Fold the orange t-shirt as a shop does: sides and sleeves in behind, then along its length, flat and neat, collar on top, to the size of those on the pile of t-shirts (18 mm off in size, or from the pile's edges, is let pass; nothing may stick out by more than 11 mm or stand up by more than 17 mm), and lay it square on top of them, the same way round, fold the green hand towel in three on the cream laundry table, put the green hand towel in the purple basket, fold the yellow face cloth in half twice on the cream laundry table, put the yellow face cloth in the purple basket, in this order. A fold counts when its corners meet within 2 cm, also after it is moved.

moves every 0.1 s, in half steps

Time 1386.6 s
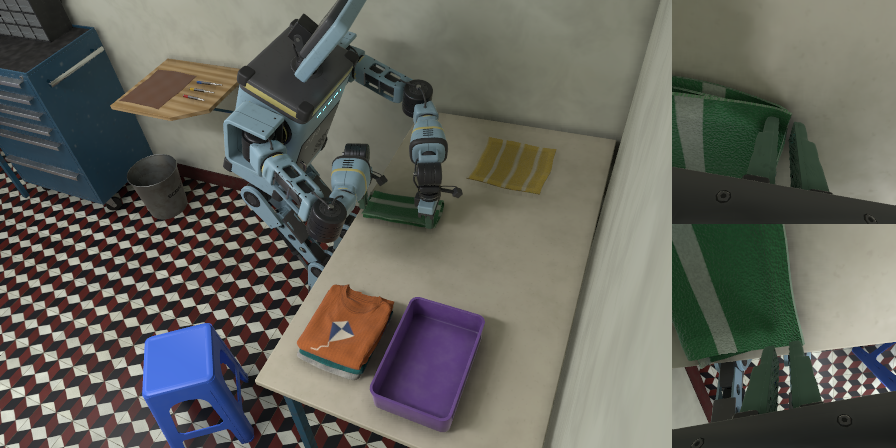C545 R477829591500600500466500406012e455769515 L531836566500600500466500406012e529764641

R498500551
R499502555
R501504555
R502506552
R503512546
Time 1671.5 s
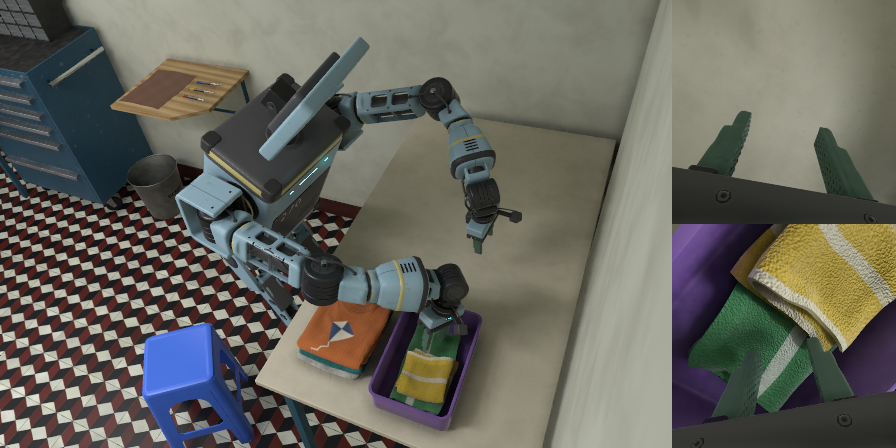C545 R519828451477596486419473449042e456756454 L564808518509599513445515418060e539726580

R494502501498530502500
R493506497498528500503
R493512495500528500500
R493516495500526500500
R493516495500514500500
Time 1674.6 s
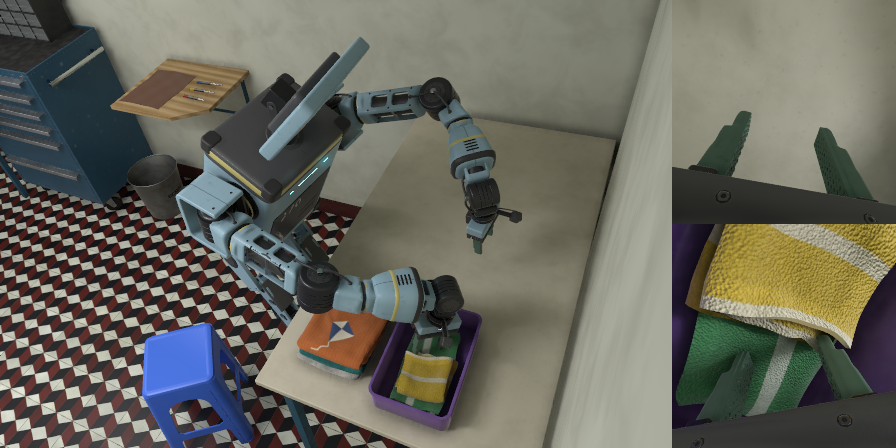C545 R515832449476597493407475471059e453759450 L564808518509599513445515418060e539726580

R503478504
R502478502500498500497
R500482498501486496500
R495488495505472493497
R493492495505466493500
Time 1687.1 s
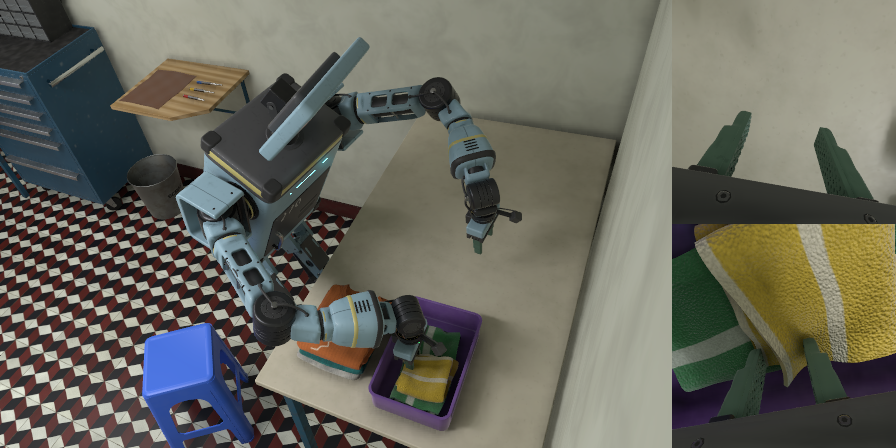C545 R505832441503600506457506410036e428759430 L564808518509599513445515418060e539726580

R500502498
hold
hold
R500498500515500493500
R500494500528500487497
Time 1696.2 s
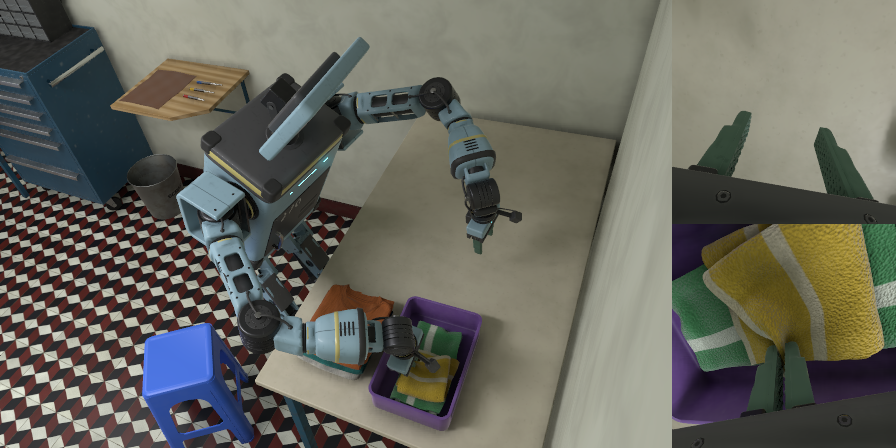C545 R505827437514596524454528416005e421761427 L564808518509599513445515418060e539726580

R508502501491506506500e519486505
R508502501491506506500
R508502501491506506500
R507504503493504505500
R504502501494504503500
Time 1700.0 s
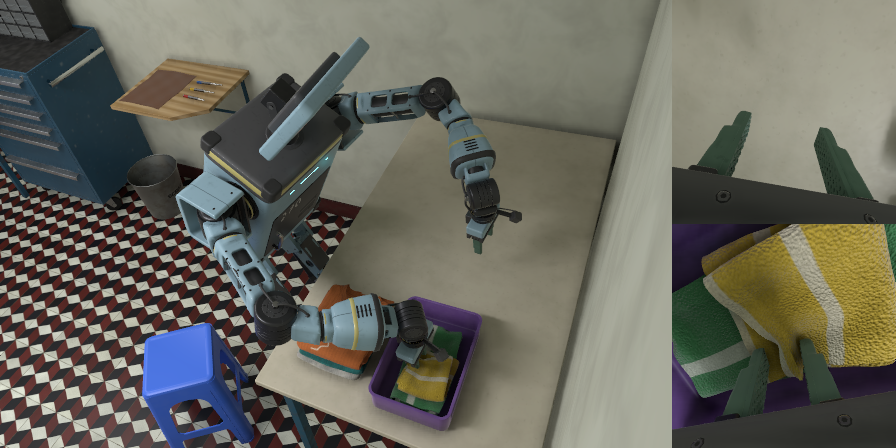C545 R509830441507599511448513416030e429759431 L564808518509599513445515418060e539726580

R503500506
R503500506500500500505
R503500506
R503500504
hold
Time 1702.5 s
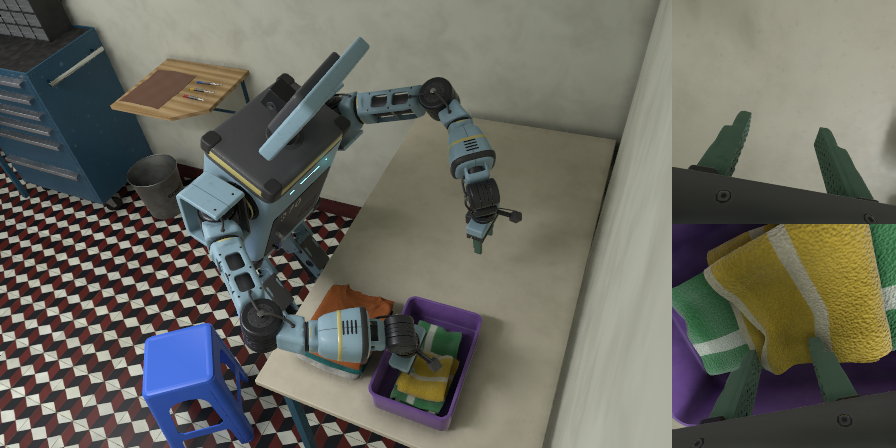C545 R506827438515595526453530417045e422760427 L564808518509599513445515418060e539726580

hold
hold
R495500497504498497493
R493502495507496495486
R493504493509496494500
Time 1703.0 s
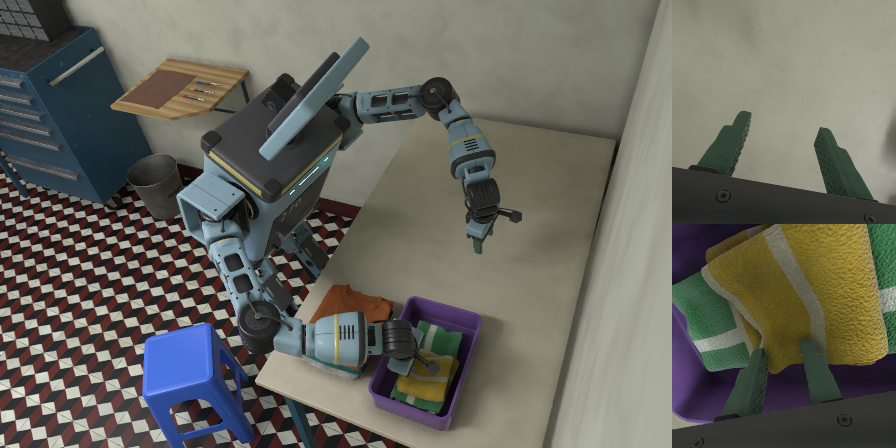C545 R505827438516594530455534418031e420761427 L564808518509599513445515418060e539726580

R495502493511496494497
R497504494507496495500
R498508498502496500500
R500510498494496503500
R500508500485498509500
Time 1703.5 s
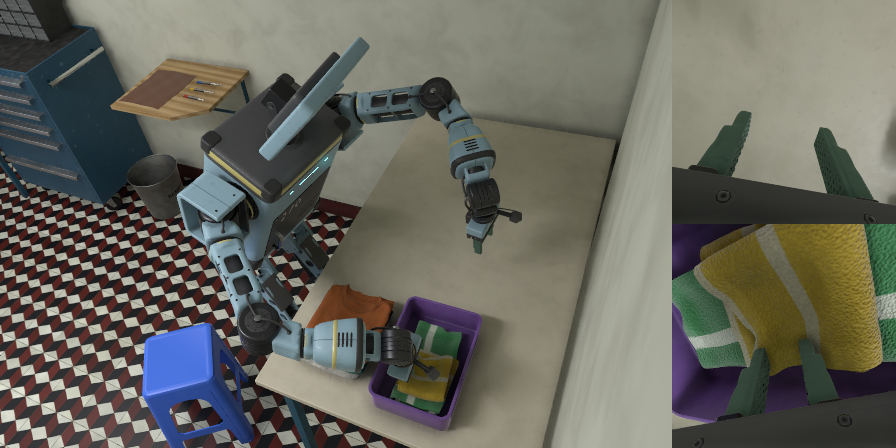C545 R505829437516593532458536416028e420763427 L564808518509599513445515418060e539726580

R500506502478500512500
R500506502476500512500
R500504500474502512500
R500504500476502512504
R502502502482500511500
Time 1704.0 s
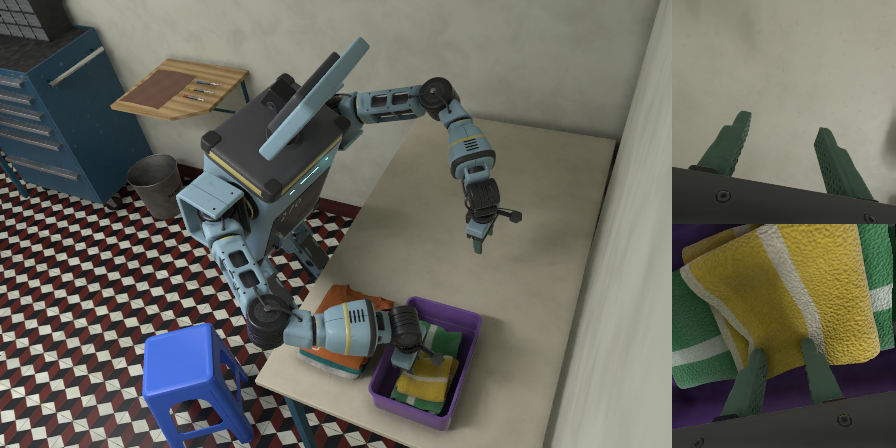C545 R505830437505599510455511411032e425759429 L564808518509599513445515418060e539726580

R503502504487500508504
R503500504492500503500
R501502504496500503504
R503502504
R503500506500500500504
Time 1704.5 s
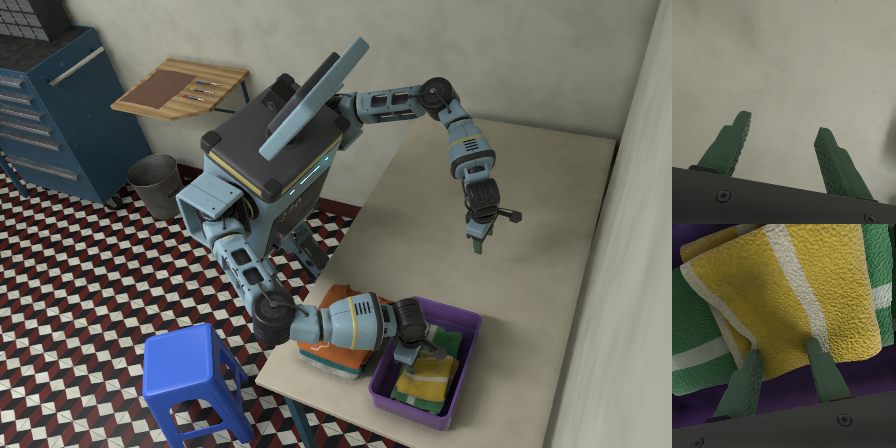C545 R506830438502600505455505411044e429758430 L564808518509599513445515418060e539726580

R503500506
R503500504498500500500
hold
hold
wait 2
R500496500
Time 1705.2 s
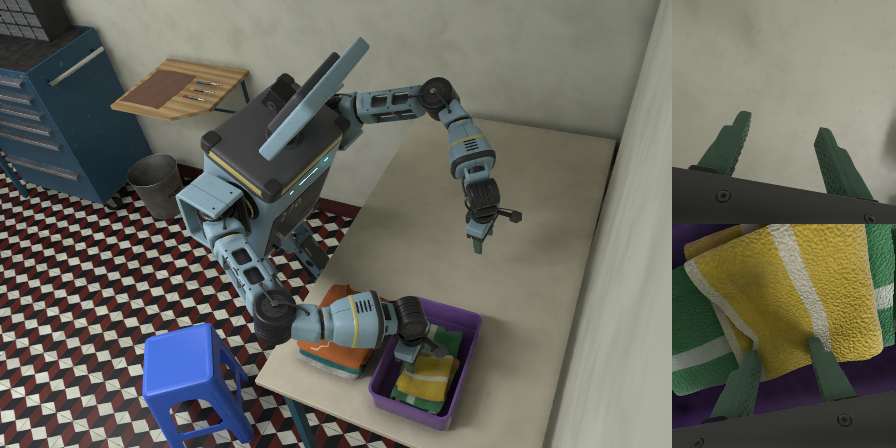C545 R506830439502600504455504411044e429758430 L564808518509599513445515418060e539726580

R500494500
R500494500
R500492500
R500490500
R500488500e500488498
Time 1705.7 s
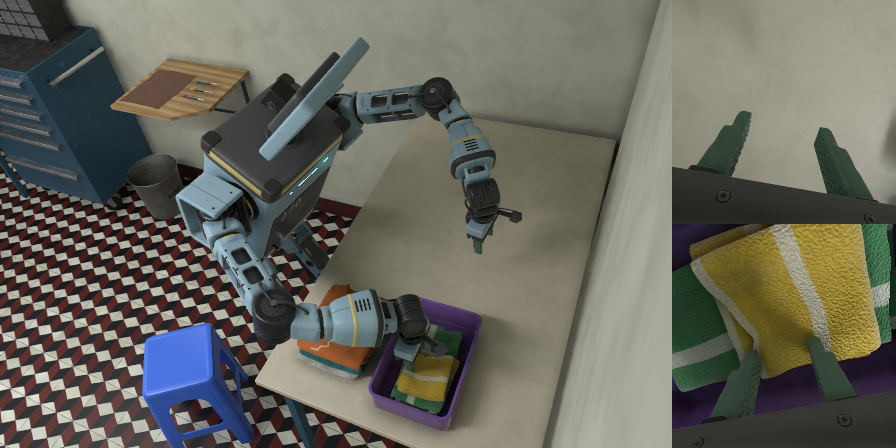C545 R506828439502600504455504411044e429757430 L564808518509599513445515418060e539726580

R500488500e500486498
R500484500
R498484500
R500482500
R500484500
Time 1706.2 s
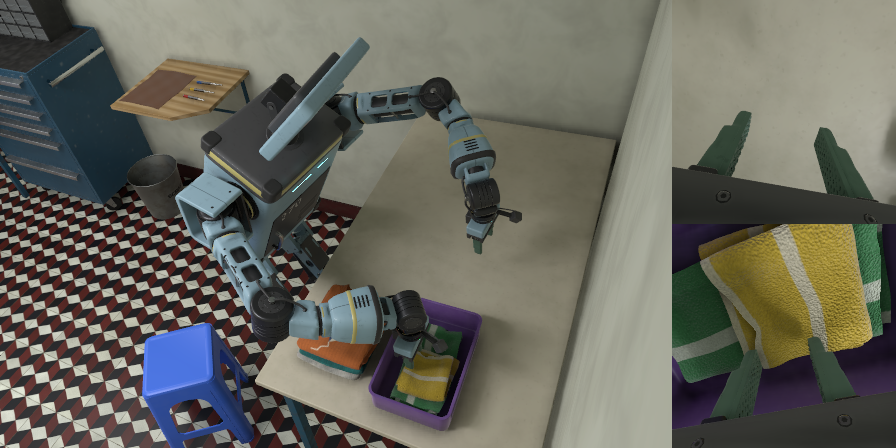C545 R506824439502600504455504411044e429754430 L564808518509599513445515418060e539726580

hold
R500498500
hold
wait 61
R501502506502498500500
R500506512506498497500
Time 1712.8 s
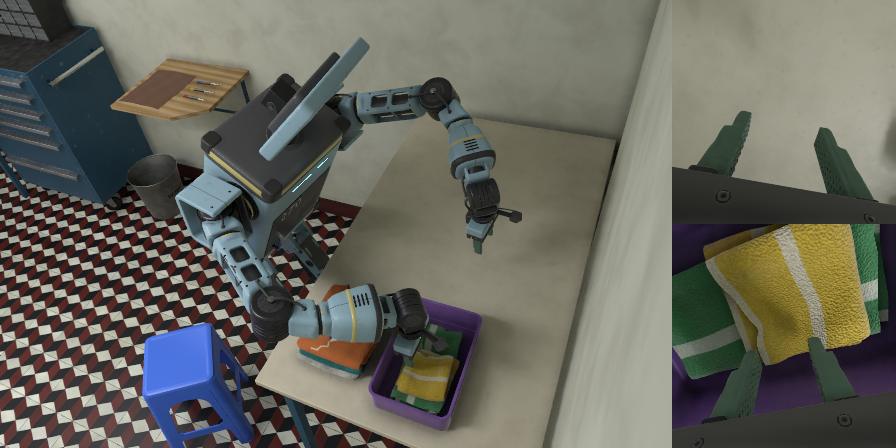C545 R506823439502600504455505411044e429754429 L564808518509599513445515418060e539726580

R500508512506498497500
R500508510506500497497
R502508510506498497497
R501508508506498497500
R501508506506500497500
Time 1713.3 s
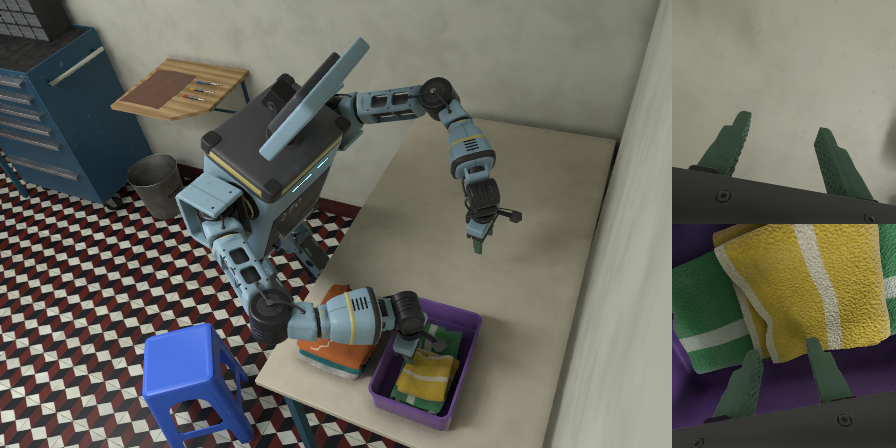C545 R506825442505599510457511411041e427756429 L564808518509599513445515418060e539726580

R499510504
R498512502502500500500
R500512502504500497500
R500512502
R500512500504500499500
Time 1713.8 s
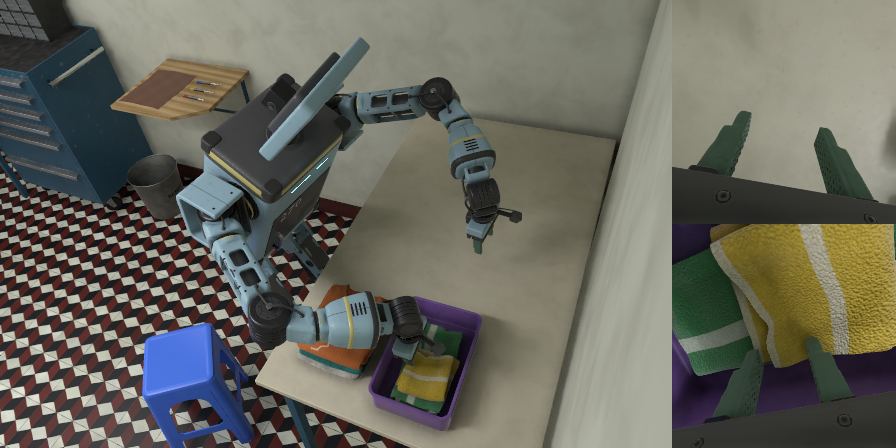C545 R506828443507599513457515411041e426758429 L564808518509599513445515418060e539726580

R500512500
R500512500502500498497
R500506498504500497500
R499502496506500497495
R499500496506500497500
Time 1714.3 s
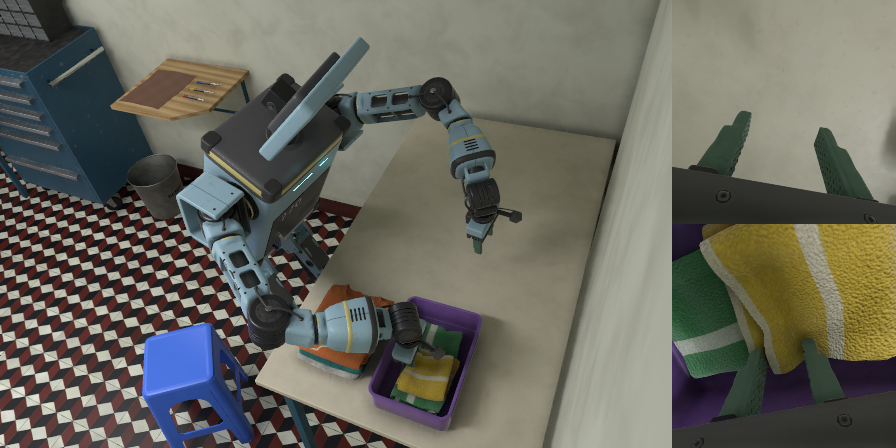C545 R506830442508598516457518412034e426760429 L564808518509599513445515418060e539726580

R497502496504500497496
R497502494506500497500
R497500496508500497496
R497500494508500497500
R499500496508500497500
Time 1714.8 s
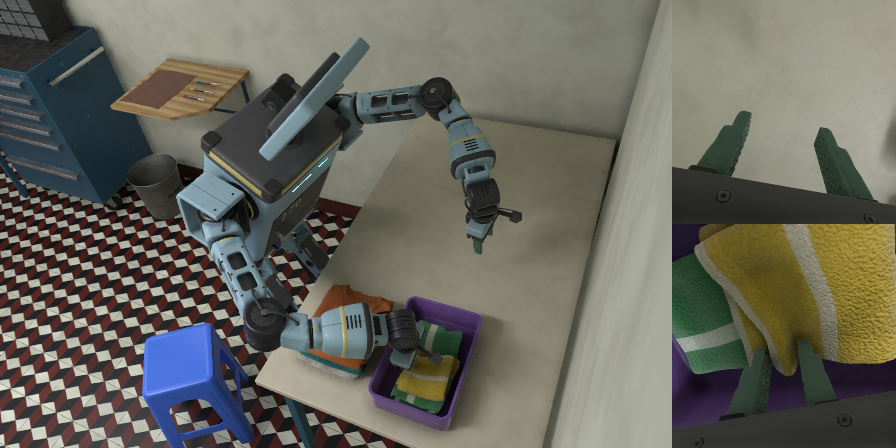C545 R505830441511597522458525413026e423761428 L564808518509599513445515418060e539726580

hold
hold
hold
hold
R498502498508500497495
R497502494513500494490
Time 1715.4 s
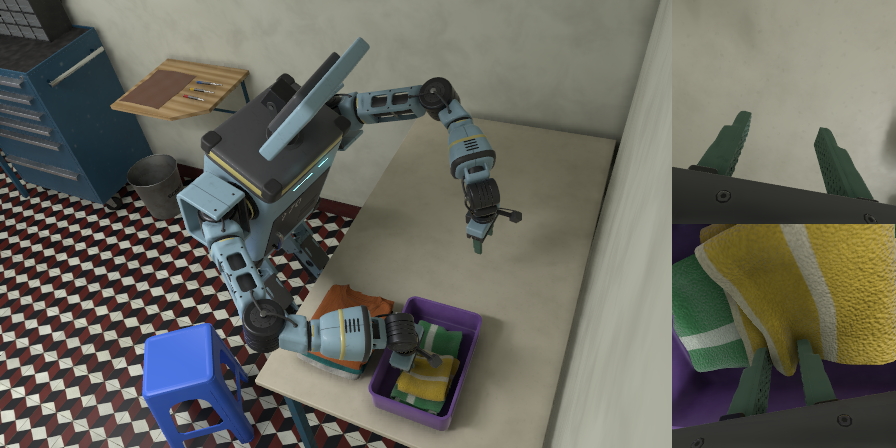C545 R505830441512596526458529414021e422762427 L564808518509599513445515418060e539726580

R497502492513500492500
R499498496511500492497
R497500496
R497500496502500500496
R497500496
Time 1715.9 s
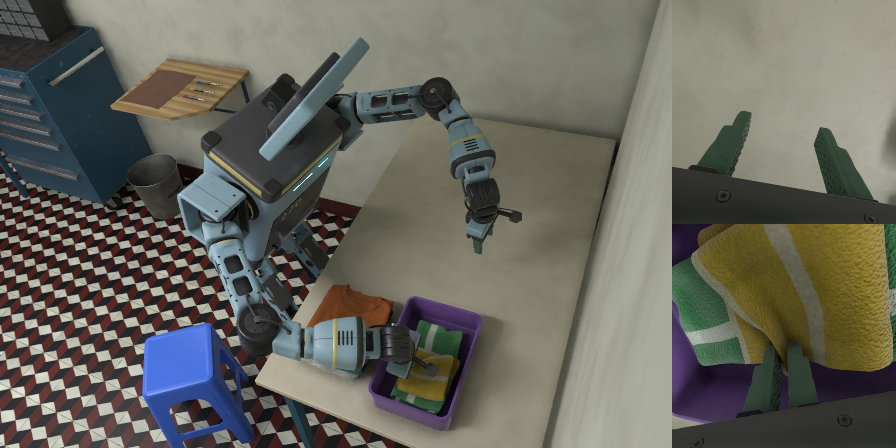C545 R504830440517593533459537417009e419764427 L564808518509599513445515418060e539726580

R499498496500500500495
R499498494
R499498496
hold
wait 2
R498498498
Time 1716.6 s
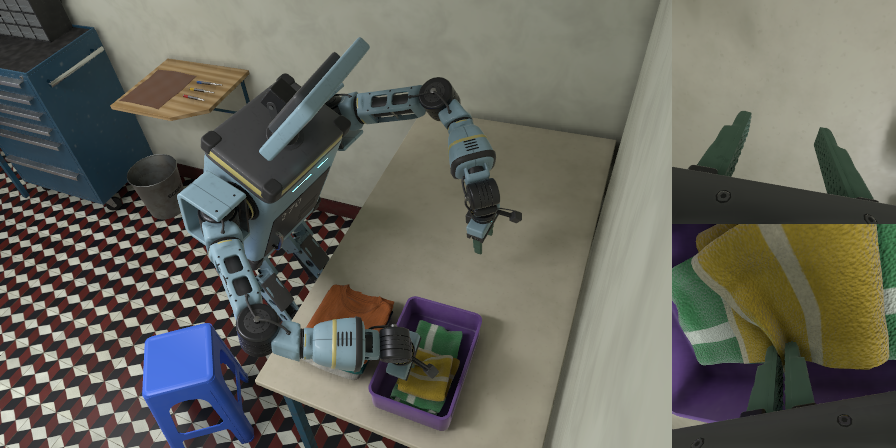C545 R504830439517593533459537417005e419764426 L564808518509599513445515418060e539726580

R498496498
R500494500498500502500
R500492500496500503500
R500492500
R500492498496500503500
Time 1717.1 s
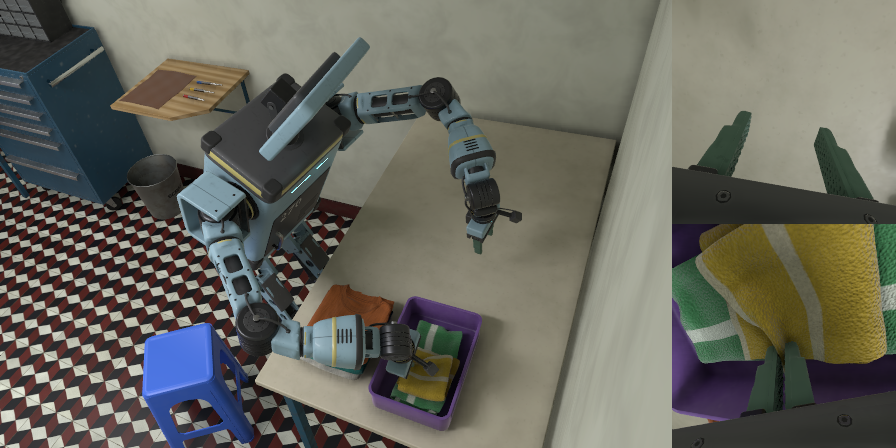C545 R504828439516593532459536416005e419762426 L564808518509599513445515418060e539726580

R502494498494502503500
R504496499492504503500
R504498501490506504500
R506498501491506506500
R508498499491508506500
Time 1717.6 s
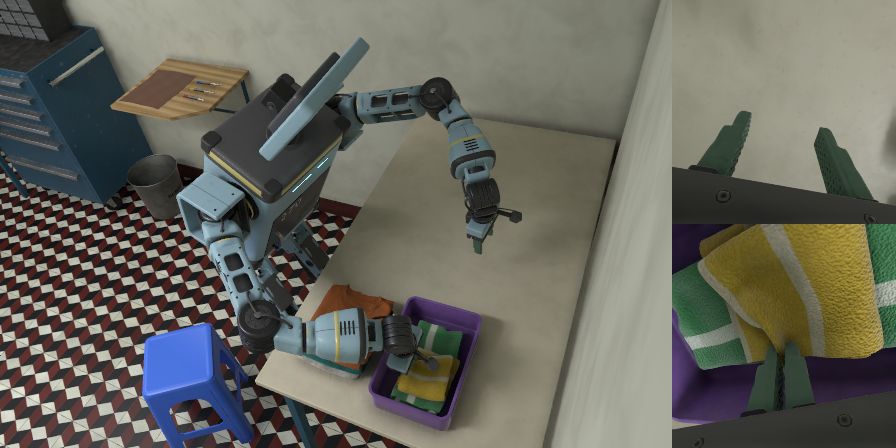C545 R505827438513596525455528415005e421760427 L564808518509599513445515418060e539726580

R508498499491508506500
R508500501493508505500
R508504501492508503500
R506504501492506503500
R507504503495506505500
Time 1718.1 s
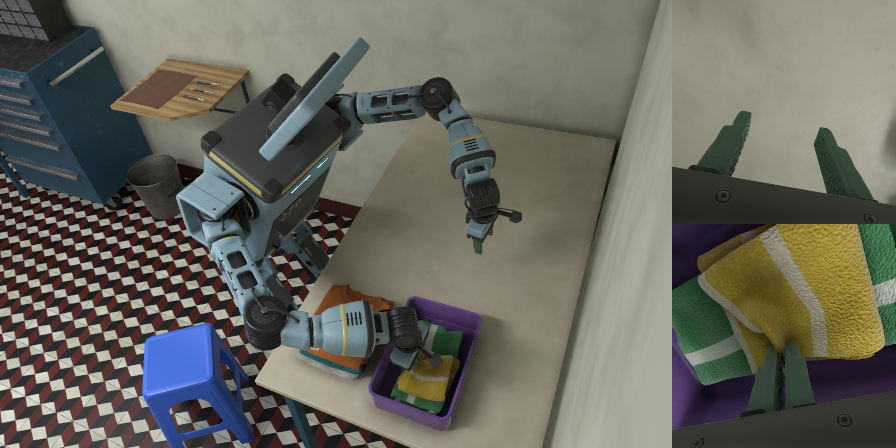C545 R507827439511598517448520417005e424759428 L564808518509599513445515418060e539726580

R504504501496506503500
R502502500496504503500
R502500500
hold
hold
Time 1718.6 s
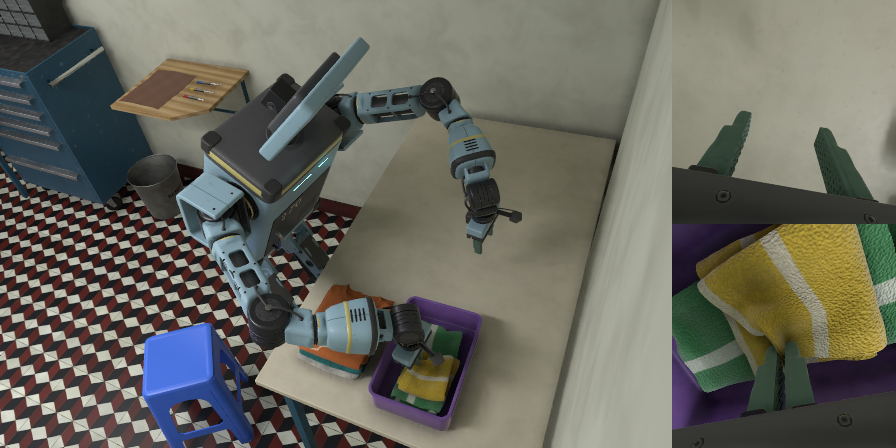C545 R508828439509599514445517418005e426759429 L564808518509599513445515418060e539726580

hold
R500504500
R500506500
R500508500
R500506500500500500510
R500504502500500500505
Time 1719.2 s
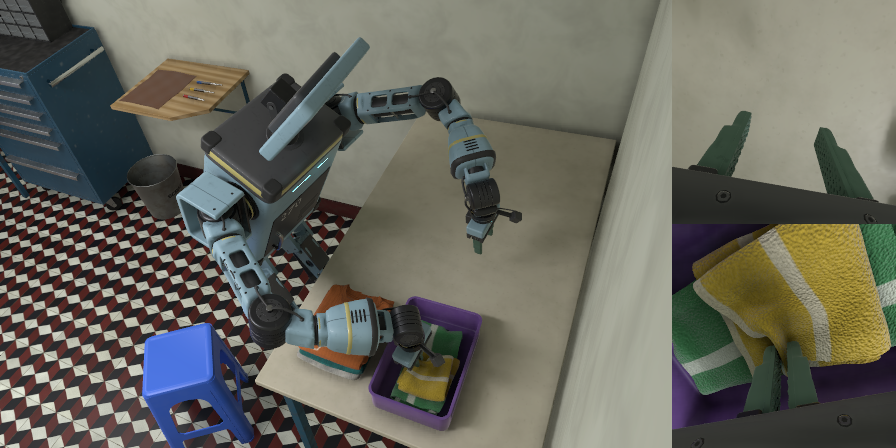C545 R508829439509598514445517418015e426759429 L564808518509599513445515418060e539726580

R503502504
R503500506502500498506
R503498506504500497511
R503498504504500497500
R505498505504500497506
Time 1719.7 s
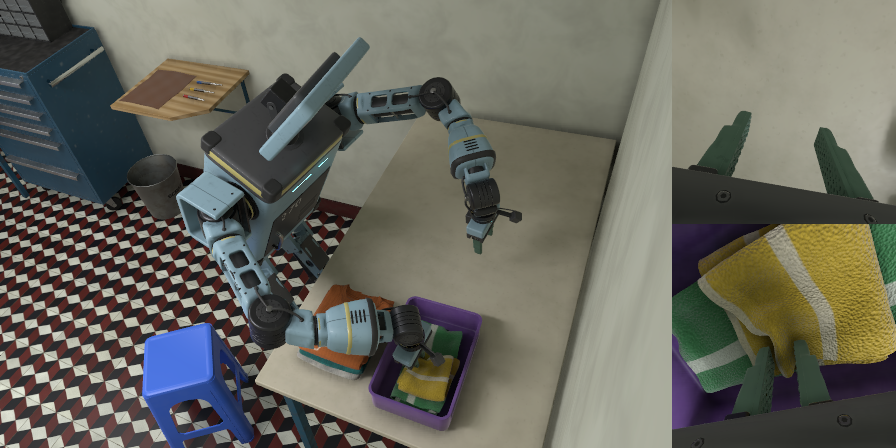C545 R508829440511598516446520418020e426760429 L564808518509599513445515418060e539726580

R505498505504500497500
R503498506504500497506
R503498506504500497500
R503498506504500497506
R505498505
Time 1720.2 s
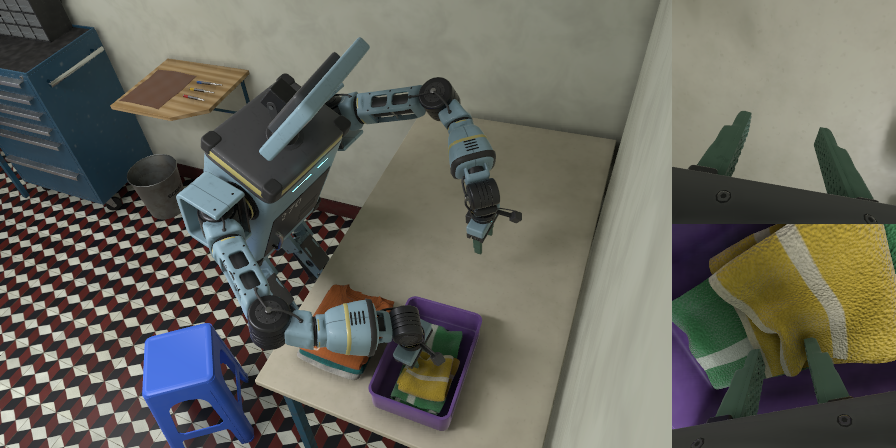C545 R509829441513597520446524419038e426760429 L564808518509599513445515418060e539726580

R503500506
R503500504
hold
hold
R497500496508500497493
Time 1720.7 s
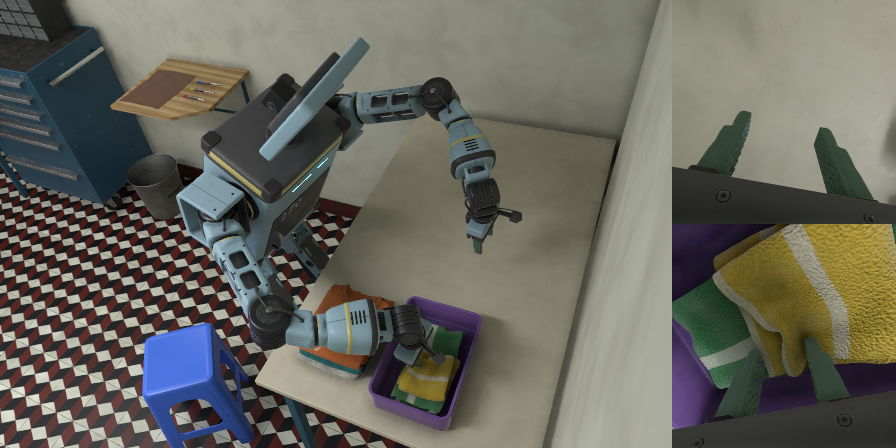C545 R510828442513597520446524419038e426760429 L564808518509599513445515418060e539726580

R495500495513500492487
R495500493516500489500
R497498492516500487495
R497500492516500487500
R497500494516500489496
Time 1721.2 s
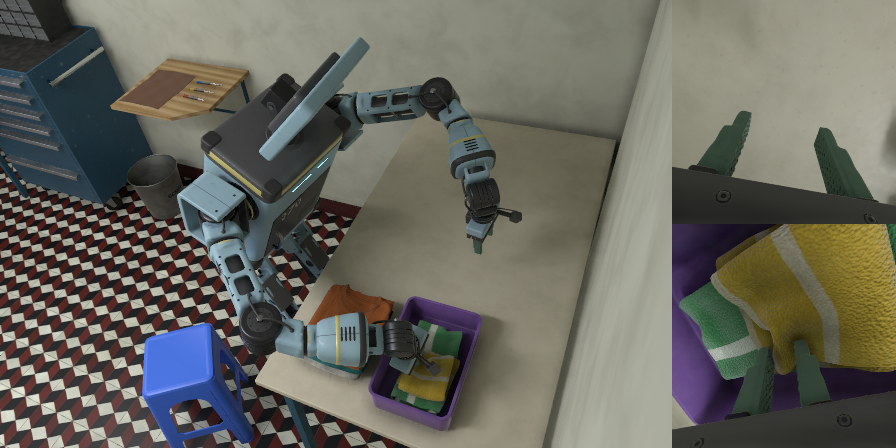C545 R509828440522592533449540424020e420764427 L564808518509599513445515418060e539726580

R497500496516500489500
R498502498513500490500
R498504498498500502500e502492500
R500504500480500515500
R502502502473500519500
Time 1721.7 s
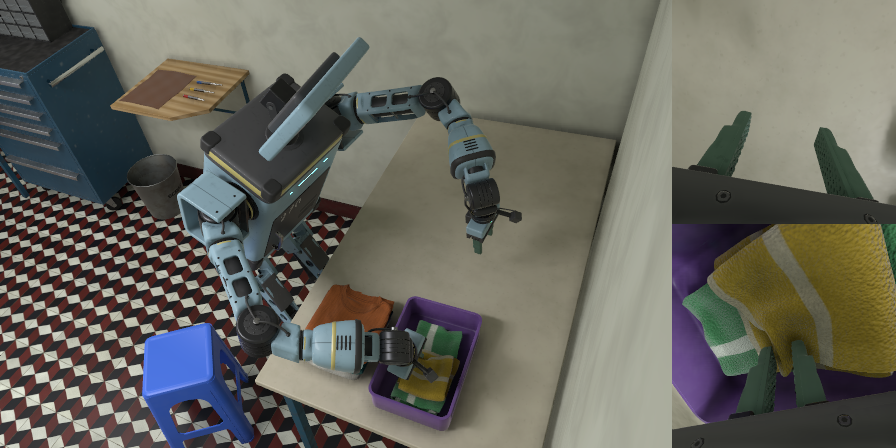C545 R508829440523591535450542424016e420764427 L563808517509599513445515418060e539726580

R500504502473500519500
R500504500475500518500
R500504500478502514504
R502504500484502511500
R502504502491500508504
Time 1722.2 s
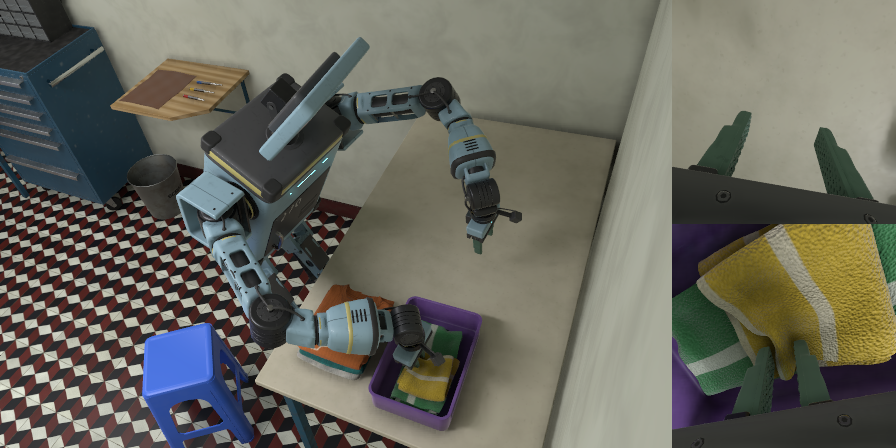C545 R509830440510599514445517418020e427759430 L564808518509599513445515418060e539726580

R503502504495498505500
R503502504494500503504
R503502504494500503500
R501500504496500503500
hold
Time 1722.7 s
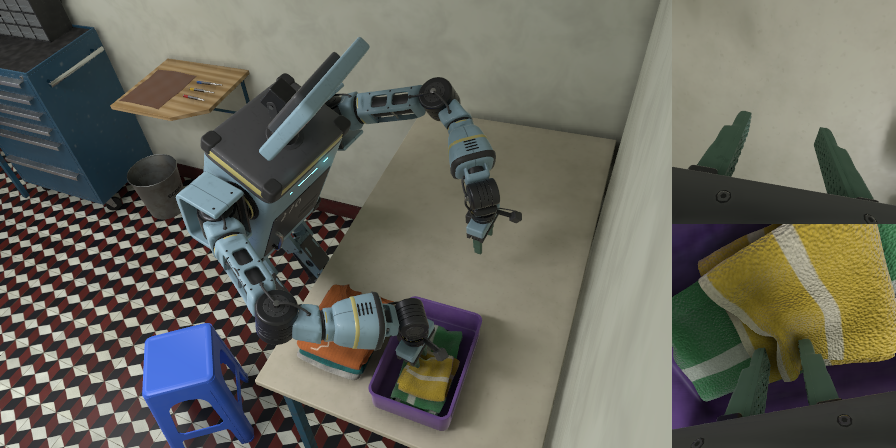C545 R509830441506599509445511418028e430758431 L564808518509599513445515418060e539726580

R500500502498500500500
hold
hold
hold
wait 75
R502498502504500497506
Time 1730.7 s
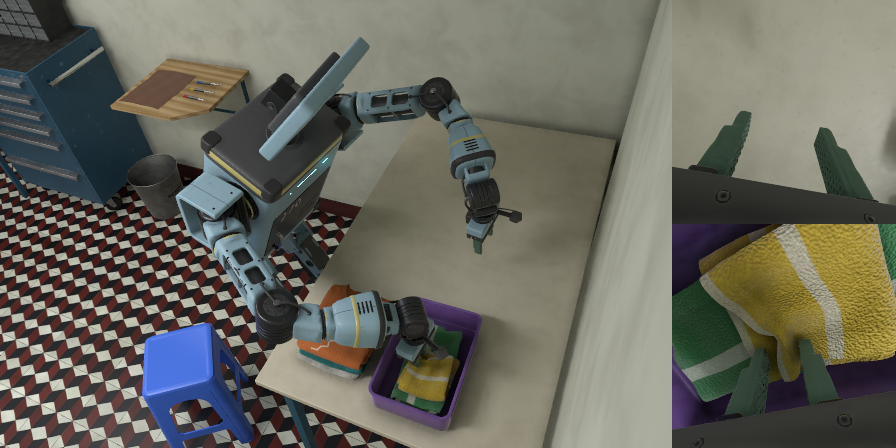C545 R509830441506599508445510417028e430758431 L564808518509599513445515418060e539726580

R505494505507500495512
R505490505509500494500
R503490506508500497503
R503492506506500497500
R503492506
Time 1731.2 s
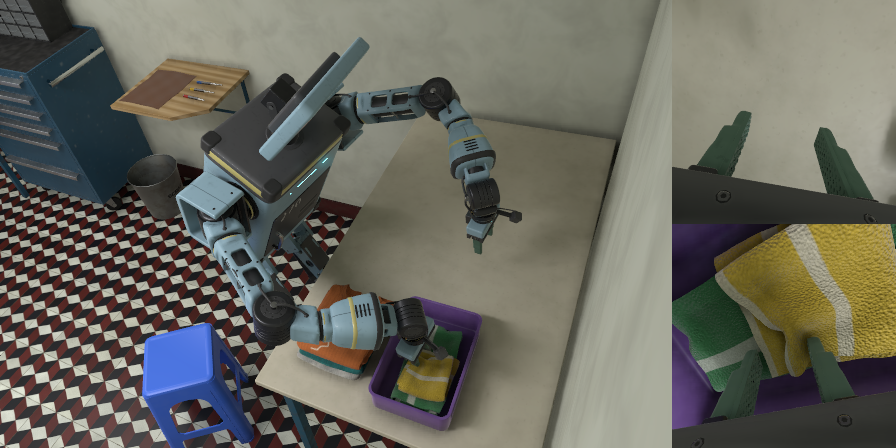C545 R510828443510598515445518418043e429759430 L564808518509599513445515418060e539726580

R503492504
R503492504
hold
hold
hold
R500500500500500500497
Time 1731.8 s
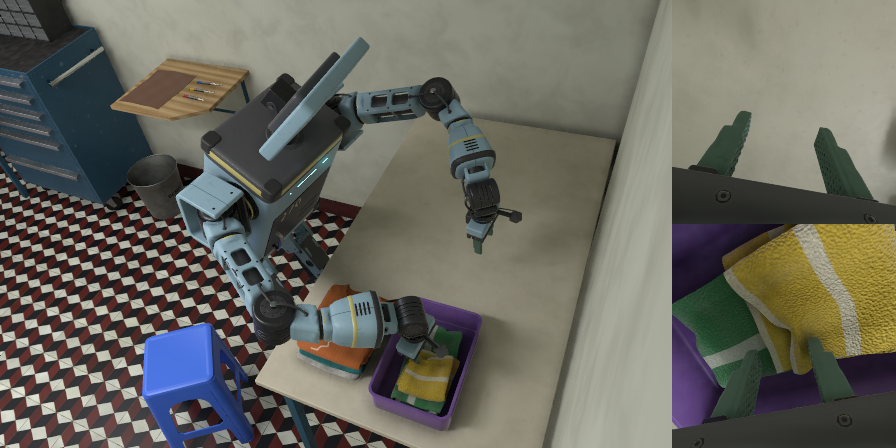C545 R511827443510598515445518418043e429758430 L564808518509599513445515418060e539726580

R498494498
R496486499
R495488497
R495494495502500498496
R495498493505502495500
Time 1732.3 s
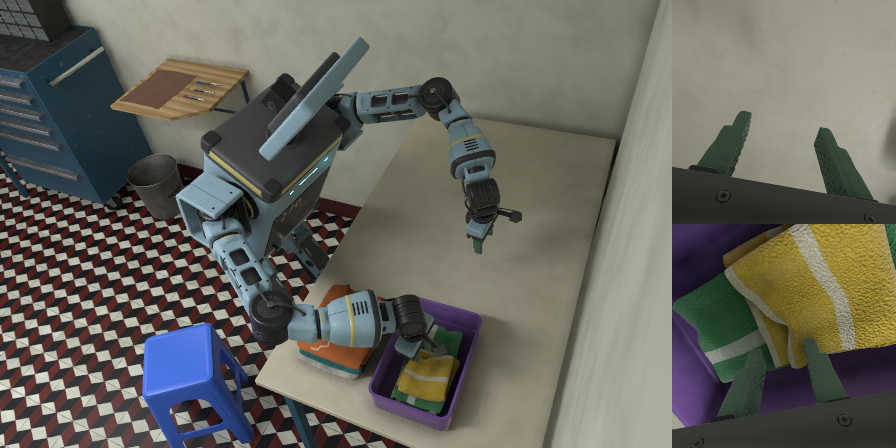C545 R510824443511598516445519418036e427757429 L564808518509599513445515418060e539726580

R492498491507502495497
R490500489508502497500
R490500489507502495500
R490500489507502495500
R488498490505502495496
